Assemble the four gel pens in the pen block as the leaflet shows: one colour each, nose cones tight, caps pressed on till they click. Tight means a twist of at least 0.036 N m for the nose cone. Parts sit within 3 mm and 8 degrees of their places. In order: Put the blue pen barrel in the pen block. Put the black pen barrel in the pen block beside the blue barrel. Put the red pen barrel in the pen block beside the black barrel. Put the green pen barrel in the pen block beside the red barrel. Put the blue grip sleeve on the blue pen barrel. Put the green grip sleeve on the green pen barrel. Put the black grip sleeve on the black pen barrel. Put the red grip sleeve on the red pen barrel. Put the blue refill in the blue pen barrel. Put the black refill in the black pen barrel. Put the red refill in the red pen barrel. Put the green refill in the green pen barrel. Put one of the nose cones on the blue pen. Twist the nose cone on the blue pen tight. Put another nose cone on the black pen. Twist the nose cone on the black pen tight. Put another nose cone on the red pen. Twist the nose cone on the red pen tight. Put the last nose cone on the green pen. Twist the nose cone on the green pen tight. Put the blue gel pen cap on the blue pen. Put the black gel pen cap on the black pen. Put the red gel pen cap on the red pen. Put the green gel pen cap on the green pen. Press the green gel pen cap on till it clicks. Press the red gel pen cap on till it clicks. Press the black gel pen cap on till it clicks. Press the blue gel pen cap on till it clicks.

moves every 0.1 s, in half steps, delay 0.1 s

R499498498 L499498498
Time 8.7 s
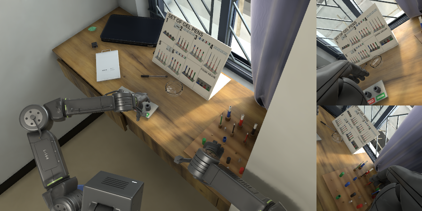C555 R516738358500600500540500592081t513490603i518589604m503590605r489590602l476588586e554688277 L458760426500600500460500408080t513510603i518411604m503410605r489410602l476412586e375708386

hold
Li501500500r500509501l500502501
Lm501500500r500536496l502520506
Li502500500m502500500r502554473l505545497
R499500496 Lr502543457l506551473
Lr502520462l503532461
Ll502510471
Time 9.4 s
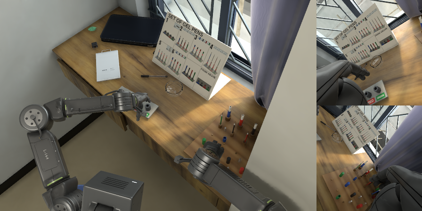C555 R516738358500600500540500592081t513490603i518589604m503590605r489590602l476588586e554688277 L458759426500600500460500408080t513510603i520411604m505411605r491464577l481458582e375708386

Ll500500486
Lr500499496
R499494498 L499494498r500500498l501500498
R499482498e501482502 L499482498l500500499e501484502
R499464498e501464502 L499464496r500500499e501466502
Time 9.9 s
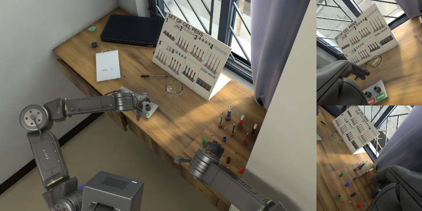C555 R516738358500600500540500592081t513490603i518589604m503590605r489590602l476588586e554687276 L458759426500600500460500408080t513511603i520411604m505411605r492467557l482468551e375708386

R499446498e499448502 L499446496e500448500
R499434496e498444501 L499434496e502442499
R499434496e498444501 L499434498e502442499
R499440498e499444502 L499440498e502444499
R499444498e499446502 L499442498e502446501
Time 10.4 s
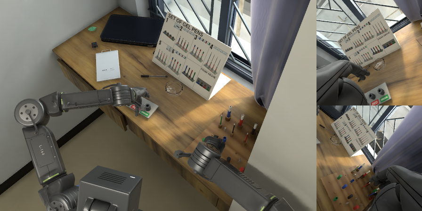C555 R516727358500600500540500592081t513490603i518589604m503590605r489590602l476588586e554676276 L458748426500600500460500408080t513511603i520411604m505411605r491467556l482468550e375696385

R499448498e501446502 L499446498e501448502
R499446498e501446502 L499446498e501448502
R499454498e501446504 L499454496e501448502
R499466498e502458506 L499468496e503458503
hold
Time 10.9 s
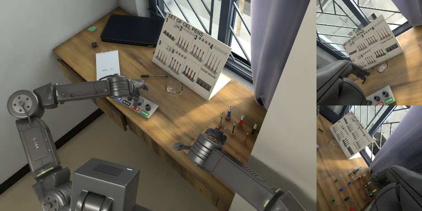C555 R516717358500600500540500592081t513490603i518589604m503590605r489590602l476588586e554667276 L458738426500600500460500408080t513511603i520411604m505411605r491467556l482468550e375688386

hold
hold
hold
L499496498
hold
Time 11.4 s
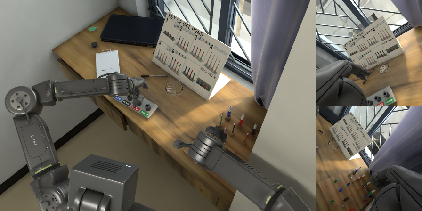C555 R516715358500600500540500592081t513490603i518589604m503590605r489590602l476588586e554664277 L458736426500600500460500408080t513511603i520411604m505411605r491467556l482468550e375685386

hold
R496496495
R491488492501496504500e492492488
R484474488502494508500e484484474
R474456483506490513500e471478454
R466436477512486517500e460474437
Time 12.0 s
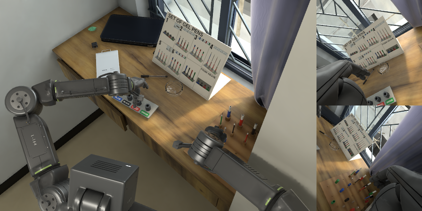C555 R515713357498600500538501592081t513490603i518589604m503590605r489590602l476588586e553663275 L458736427500600500460500408080t513511603i520411604m505411605r491467556l482468550e375684386

R456416474519482521500e450474417
R451394471528480525500e440480401
R448372468540480528500e434490388
R447350462551482530500e430502379
R450330453564482531500e428518374
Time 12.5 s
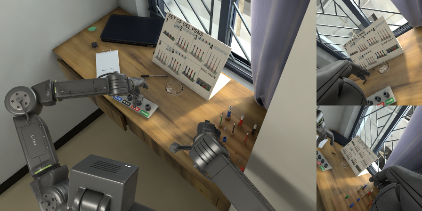C555 R505692352480597517526489596081t513490603i518589604m503590605r489590602l476588586e540659252 L458736426500600500460500408080t513511603i520411604m505411605r491467556l482468550e375685386

R457316440572484530500e428532376
R465312427580486528500e432546381
R476316415581490525500e438556393
R485332409578494522500e445560408
R493356410568498519500e454558426
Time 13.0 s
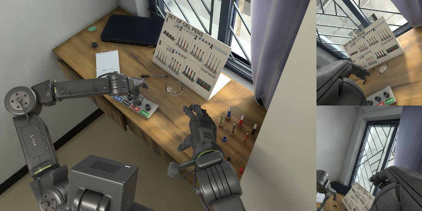C555 R496654340459570559523446581081t513490603i518589604m503590605r489590602l476588586e526668228 L458736426500600500460500408080t513511603i520411604m505411605r491467556l482468550e375685386

R498386419557500514500e466550443
R500422437540500509500e478538461
R498456461525500505500
R499482482
R498494494
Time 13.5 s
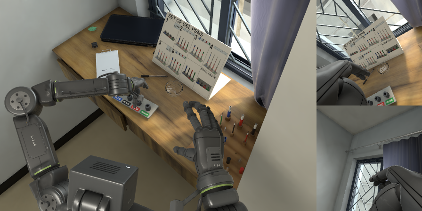C555 R496634328454544577528425559081t513490603i518589604m503590605r489590602l476588586e522675220 L458736426500600500460500408080t513511603i520411604m505411605r491467556l482468550e375685386

hold
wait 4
R498500494
hold
hold
R498498494
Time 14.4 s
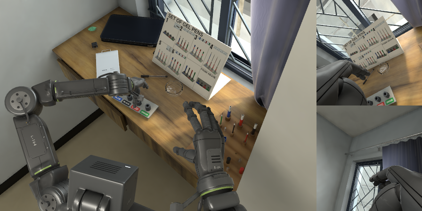C555 R496633327454542578528424558081t513490603i518589604m503590605r489590602l476588586e521676219 L458736426500600500460500408080t513511603i520411604m505411605r491467556l482468550e375685386

hold
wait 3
B502500493
B506501482
B510502468
B514502455
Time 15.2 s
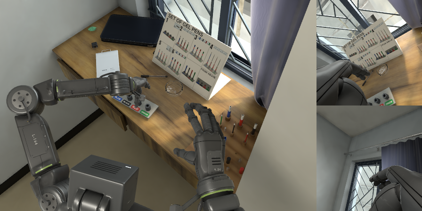C555 R497633326455542579530424557081t513490603i518589604m503590605r489590602l476588586e520676218 L461736427500600500458500409080t513511603i520411604m505411605r491467556l482468550e378685388

B518502444
B521503435
B523503428
B524503423
B525503421
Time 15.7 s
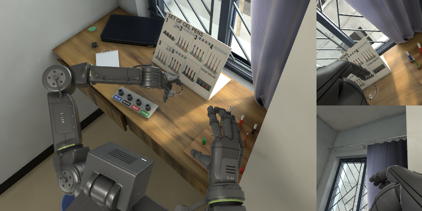C555 R509633324475542587542424549081t513490603i518589604m503590605r489590602l476588586e504676212 L498736429500600500438500422080t513511603i520411604m505411605r491467556l482468550e411685413

B525503422
R498500497 B524503425
B522503430
L497498497 B520503437
B517502446
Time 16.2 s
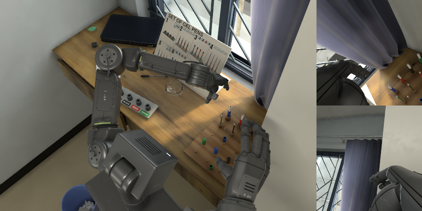C555 R522633317499542591554424536081t513490603i518589604m503590605r489590602l476588586e487676210 L539736421500600500419500441080t513511603i520411604m505411605r491467556l482468550e450684429

B513502457
B509501470
B505501484
hold
hold
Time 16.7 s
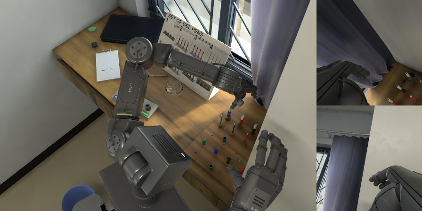C555 R526633312510542590558424529081t513490603i518589604m503590605r489590602l476588586e481676211 L556736414500600500413500451080t513511603i520411604m505411605r491467556l482468550e465684432

hold
hold
hold
hold
hold
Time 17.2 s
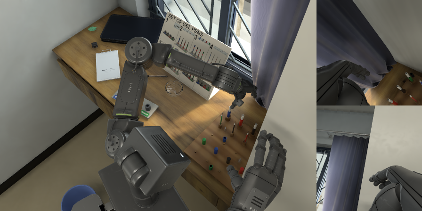C555 R526633312510542590558424529081t513490603i518589604m503590605r489590602l476588586e481676211 L555736414500600500413500451080t513511603i520411604m505411605r491467556l482468550e465685432

hold
hold
E508501
E532503
E565506
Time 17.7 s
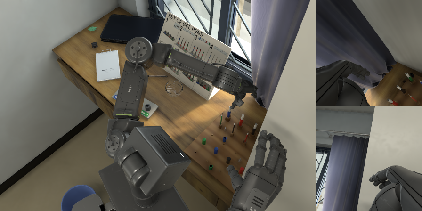C555 R526633312510542590558424529081t513490603i518589604m503590605r489590602l476588586e481676211 L556736414500600500413500451080t513511603i520411604m505411605r491467556l482468550e465685432

E594508
E609510
E603509
E577507
hold
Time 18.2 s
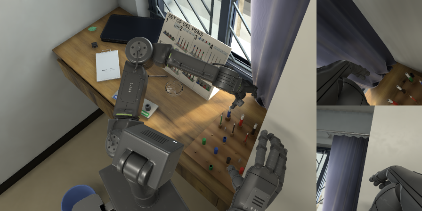C555 R526633312510542590558424529081t513490603i518589604m503590605r489590602l476588586e481676211 L556736414500600500413500451080t513511603i520411604m505411605r491467556l482468550e465685432

hold
hold
hold
hold
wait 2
L498494505t500495501i500508501m500506500
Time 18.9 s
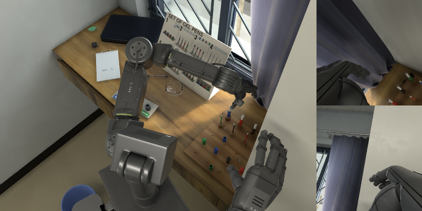C555 R526633312510542590558424529081t513490603i518589604m503590605r489590602l476588586e481676211 L556736414500600500413500451080t513511603i520411604m505411605r491467556l482468550e465685432

L495494515t500489501i500514501m500511500
L493516532500504500500t500488501i500513500m500512500
L493546550500506500500t500488500i500511500m500512500
L492578565500508500500t500488500i500512500m500512500
L490598572500510500500t500488500i500512500m500512500e479554525
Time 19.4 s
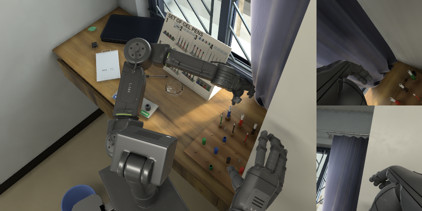C555 R526633312510542590558424529081t513490603i518589604m503590605r489590602l476588586e481676211 L555741421500600500411500454052t513494605i520430605m505428605r491467556l482468550e462689435

L489612574502512499500t500488500i500512500m500512500e478554523
L489616570501512497500t500489500m500512500e487566522
L490608559501510497500t500490500i500505500m500505500e486566520
L491596546499508498500t500497500i500504500m500505500e493560515
L494574530t500496500m500503500
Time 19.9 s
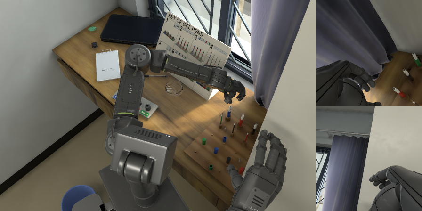C555 R526633312510542590558424529081t513490603i518589604m503590605r489590602l476588586e481676211 L553764436500600500408500461024t513479605i520443605m505442605r491467556l482468550e459702439

L495554517t500496499i500503499m500503499
L498530505t501487496i499507498m500507497r500500498l501499498
L498514501502500499500t500499500i500499500m500501500r500499500l501500500
Li500498501m500499501
Lr500500501l500500501
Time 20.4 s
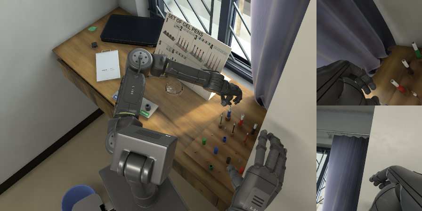C555 R526633312510542590558424529081t513490603i518589604m503590605r489590602l476588586e481676211 L553772438500600500408500462015t513474604i520446605m505446605r492466555l482468550e460706440

hold
hold
Lt500501500
hold
L497496497
L496494495
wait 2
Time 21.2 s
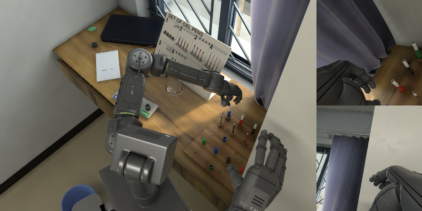C555 R526633312510542590558424529081t513490603i518589604m503590605r489590602l476588586e481676211 L553772438500600500408500462019t513477604i520445605m505445605r492466556l482467550e460706440

hold
hold
L499488504
L500480513500502500500
L500482530500504500500
L501496542500506500500
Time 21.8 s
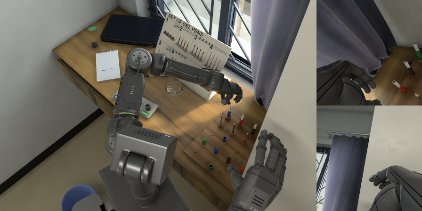C555 R526633312510542590558424529081t513490603i518589604m503590605r489590602l476588586e481676211 L553770439500600500407500462019t513477604i520445605m505445605r492466556l482467550e459705440

L501526544500508500500
L501556538500508500500
L500576523500508500500
L500578513500506500500e517528500
L499564503e519522499
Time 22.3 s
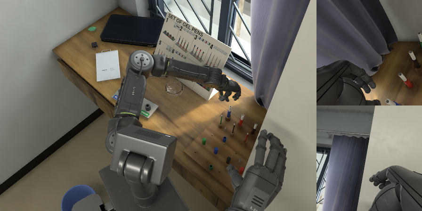C555 R526633313510542590558424529081t513490603i518589604m503590605r489590602l476588586e481676211 L554780447500600499405500468019t513477604i520445605m505445605r492466556l482467550e461710440

L497546499502502499500e515514499
L497526497
hold
hold
hold
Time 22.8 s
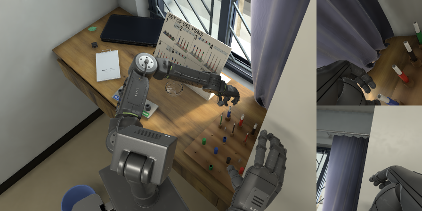C555 R526633312510542590558424529081t513490603i518589604m503590605r489590602l476588586e481676211 L553786447500600500405500468019t513477604i520445605m505445605r492466556l482467550e463712440

L502512499e504516501
L504526501e504528501
L503546501
L500554500
L499548498
L499536498
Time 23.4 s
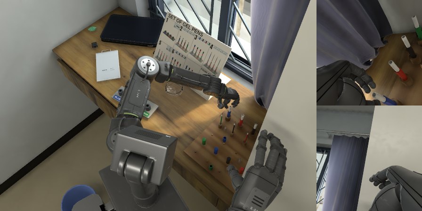C555 R526633312510542590558424529081t513490603i518589604m503590605r489590602l476588586e481676211 L554794447500600500405500468019t513477604i520445605m505445605r492466556l482467550e465718440

L499520498
hold
hold
Lt500497500i500503500m500503500
Lt500495500i500505500m500505500
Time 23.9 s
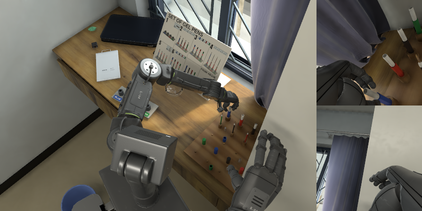C555 R526633312510542590558424529081t513490603i518589604m503590605r489590602l476588586e481676211 L554798447500600500405500468019t513477604i520445605m505445605r492466556l482467550e465719439

Li500506500m500505500
Lt500496500i500506500m500505500
Lt500496500i500506500m500505500
Lt500496500i500506500m500505500
Lt500496500i500506500m500505500
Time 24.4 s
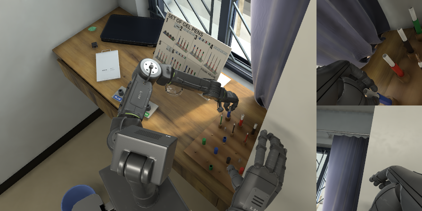C555 R526633312510542590558424529081t513490603i518589604m503590605r489590602l476588586e481676211 L554798447500600500405500468005t513470605i520453606m505453605r492466556l482467550e465719439

Lt500498499i500502499m500501499
Li500501499r500500499l500500499
Li500500499
Li500498500
hold
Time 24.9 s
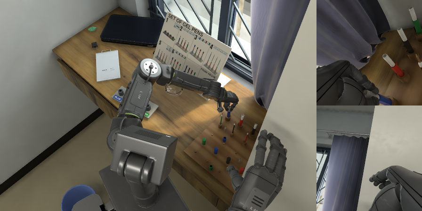C555 R526633312510542590558424529081t513490603i518589604m503590605r489590602l476588586e481676211 L554798447500600500405500468003t512471604i520457606m505454605r492466555l482467549e465719439

hold
L497482499
L497464499
L496444499
L490432502
L469430507e453470506
L443436519e433474508
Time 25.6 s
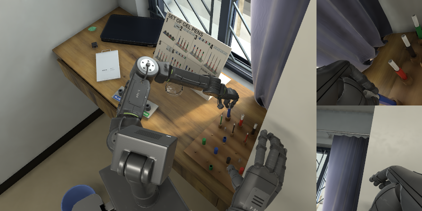C555 R526633312510542590558424529081t513490603i518589604m503590605r489590602l476588586e481676211 L553789448500600500405500468003t512471604i520457606m505454605r492466555l482467549e461715440

L411452530500498500500e407480506
L387468539498496501500
L372482545498496501500
L368488546498496501500
L366492547500496500500
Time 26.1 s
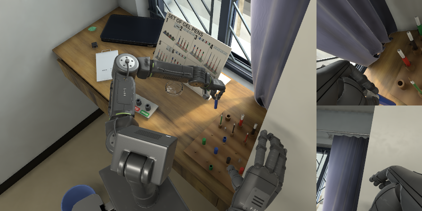C555 R526633312510542590558424529081t513490603i518589604m503590605r489590602l476588586e481676211 L533780455501600500406501467003t512471604i520457606m505454605r492466555l482467549e438714440

L368492546500494500500
L367492544
L367492544501494502500
L368490546
L368492546501494502500
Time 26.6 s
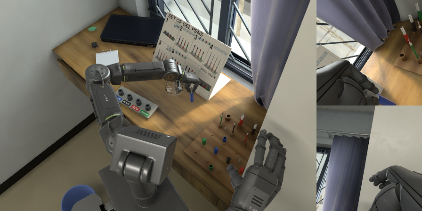C555 R525633312510542590558424529081t513490603i518589604m503590605r489590602l476588586e481676211 L509779464501600500407501464003t512471604i520457606m505454605r492466555l482467549e417720434

L368492546
L368492546498494501500e429534445
L368492548498494501500e438534446
L370492545e447532449
L370492545501494502500e455528453
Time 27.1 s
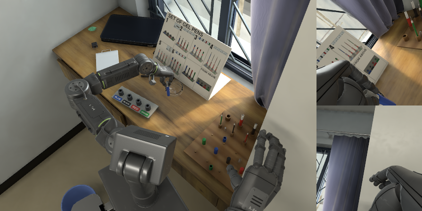C555 R525633312510542590558424529081t513490603i518589604m503590605r489590602l476588586e481676211 L478777475501600500409501460003t512471604i520457606m505454605r492466555l482467549e397728421

L370492545
L370490547501494502500
L372490547501494502500
L372490547
L372492547501494502500
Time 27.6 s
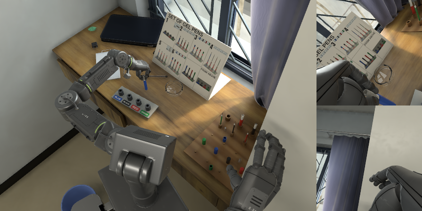C555 R525633312510542590558424529081t513490603i518589604m503590605r489590602l476588586e481676211 L451776485501600500410501456003t512471604i520456606m505454605r492466555l482467549e391731413

L372496547e499508496
L376504545501494502500t502498500i500499499r500500499e506510504
L395520538
L419536529
L453542517
